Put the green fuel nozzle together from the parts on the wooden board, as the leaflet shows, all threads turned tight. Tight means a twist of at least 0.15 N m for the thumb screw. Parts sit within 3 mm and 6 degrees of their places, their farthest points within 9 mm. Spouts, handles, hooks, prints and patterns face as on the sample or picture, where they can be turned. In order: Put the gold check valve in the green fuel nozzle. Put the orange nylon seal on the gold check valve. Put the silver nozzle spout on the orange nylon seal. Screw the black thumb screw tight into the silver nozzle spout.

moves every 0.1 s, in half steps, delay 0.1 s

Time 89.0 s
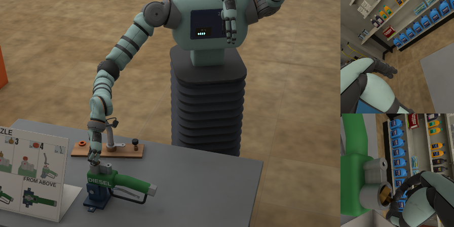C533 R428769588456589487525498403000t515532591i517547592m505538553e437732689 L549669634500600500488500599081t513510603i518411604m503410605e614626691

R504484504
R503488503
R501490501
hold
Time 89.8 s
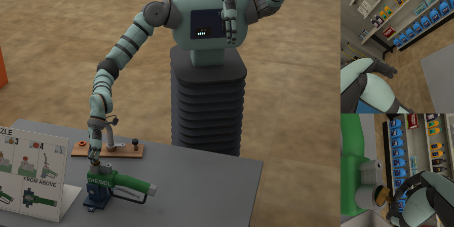C533 R428767588454588486525497403000t515532591i517547592m505538553e436732689 L549669634500600500488500599081t513510603i518411604m503410605e614626691

R508492503492500526500
R508490503490500531500
R510488505488500535500
R512490505488500535500
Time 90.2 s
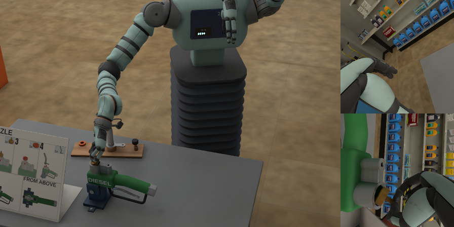C533 R429765588436574480526496403000t515532591i517547592m505538553e438735691 L549669634500600500488500599081t513510603i518411604m503410605e614626691

R512492505488500535500
R511494506490500536500
R511496506490500536500
R510496505488500535500
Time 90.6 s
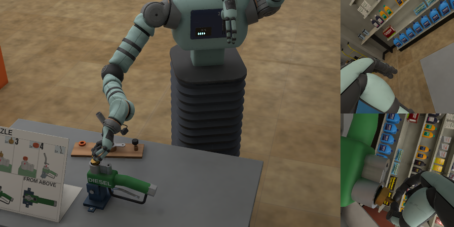C533 R430764589419553475527495404000t515532591i517547592m505538553e441739693 L549669634500600500488500599081t513510603i518411604m503410605e614626691

R510496505490500531500
R510496505492500526500
R507498505493500522500
R506498503495500515500t502510494i500489493
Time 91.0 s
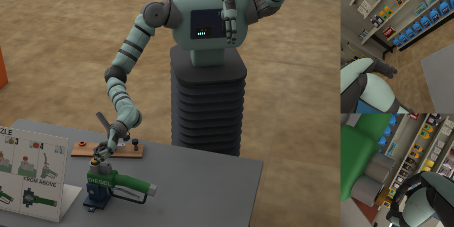C533 R432763589410533472528494404000t515532591i517547592m505538553e443741694 L549669634500600500488500599081t513510603i518411604m503410605e614626691

R503496503497500508500
hold
hold
R503496503496500501500
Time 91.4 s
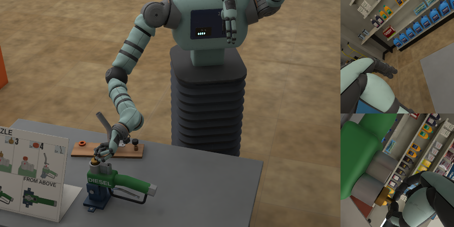C533 R432763589409530471528494404000t515532591i518547592m505538553e444742694 L549669634500600500488500599081t513510603i518411604m503410605e614626691

R503496503491500502500
R503498503490500504500
R501500504493500504500
R500502503
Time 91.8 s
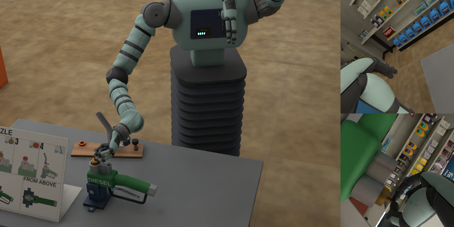C533 R432764589408526470529489405000t515532591i518547592m505538553e444743695 L549669634500600500488500599081t513510603i518411604m503410605e614626691

R501504501
R503506503
R503504503
R501504501t503510494
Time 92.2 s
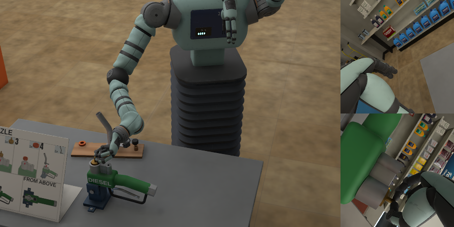C533 R432766589408526470528489405000t515532591i518547592m505538553e445743695 L549669634500600500488500599081t513510603i518411604m503410605e614626691

R501506501
R503504503
R503502503
hold
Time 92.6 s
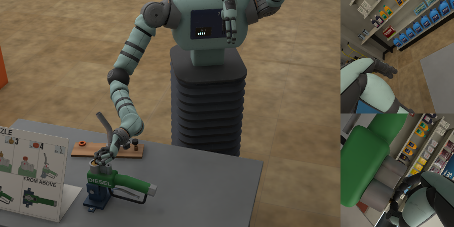C533 R432768589408526470529489405000t516532591i518547592m505538553e446743694 L549669634500600500488500599081t513510603i518411604m503410605e614626691

hold
hold
Rt501505497i499493496
Rt499500500i500499500
Rt500499500i500501500
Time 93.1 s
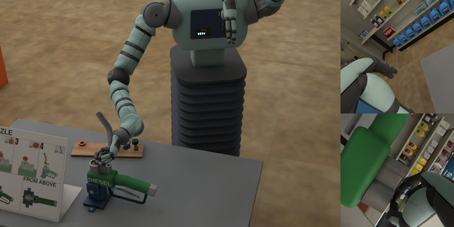C533 R432768589408526470529489405000t516531591i518547592m505538553e446743694 L549669634500600500488500599081t513510603i518411604m503410605e614626691

Rt500498500i500502500
Rt500496500i500505500m500499502
Rt499491500i498510500m500499505
Rt498486500i497514500
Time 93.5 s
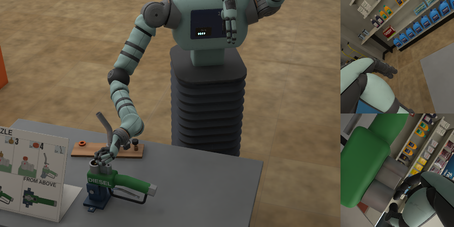C533 R432768589408526470529489405002t515529591i518550592m505537554e446743694 L549669634500600500488500599081t513510603i518411604m503410605e614626691

Rt498487501i497514500m500500505
Rt499490501i497509500m500500505
Rt499495499
hold
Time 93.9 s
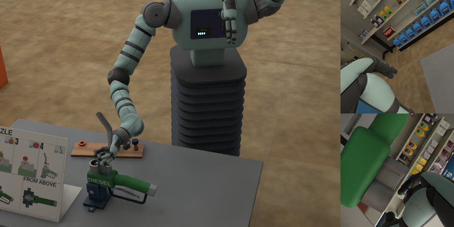C533 R432768589408526470529489405024t513514591i514565592m505537561e446743694 L549669634500600500488500599081t513510603i518411604m503410605e614626691

Rm500500501
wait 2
R500492503499500499500
R501484501502500496500
R503478503506504489500
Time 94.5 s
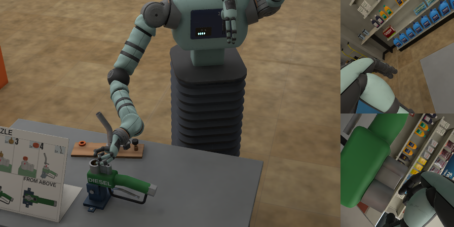C533 R432767589409527470528489405025t513513590i513565592m505537562e445743694 L549669634500600500488500599081t513510603i518411604m503410605e614626691

R501472504508508479500
R501470504511510474500
R500472503514510471500
R500474506514510471500e499488484
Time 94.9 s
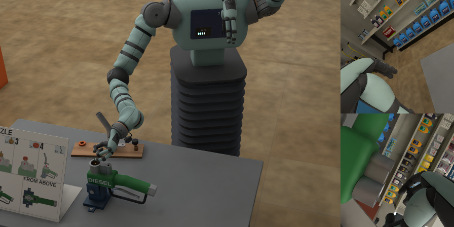C533 R432763590412540476522491403025t513513590i513565592m505537562e445743694 L549669634500600500488500599081t513510603i518411604m503410605e614626691

R500476508513510470500
R498476510513508472500
R498476510511506476500
R500480508508504485500
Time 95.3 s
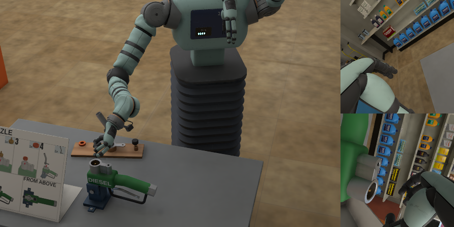C533 R431759591422561487515498401025t513513590i513565592m505537562e446741691 L549669634500600500488500599081t513510603i518411604m503410605e614626691

hold
R503494503500502497500
hold
hold
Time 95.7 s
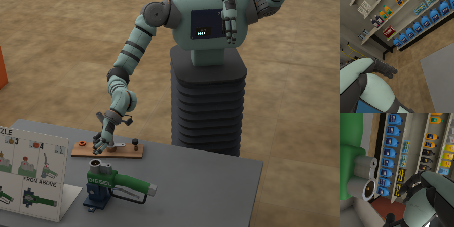C533 R431757592427567491512500401025t513513590i513565592m505537562e446740689 L549669634500600500488500599081t513510603i518411604m503410605e614626691

Rt500499501i500501501m500500501
Rt502496507i500506508m499501510
Rt501489512i502515512m499510528
Rt502482512i505520510m499535539
Rt501481507i504514505m501546533
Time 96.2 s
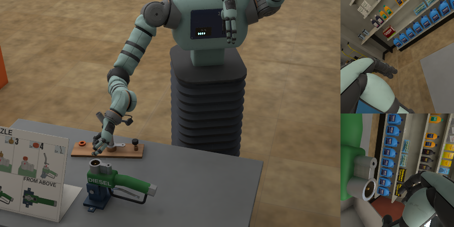C533 R431757592427567491512500401040t514506600i514577602m504540582e446740689 L549669634500600500488500599081t513510603i518411604m503410605e614626691

Rt499488501i505506501m501542515
Rt498494499i503503500m501525502
hold
hold
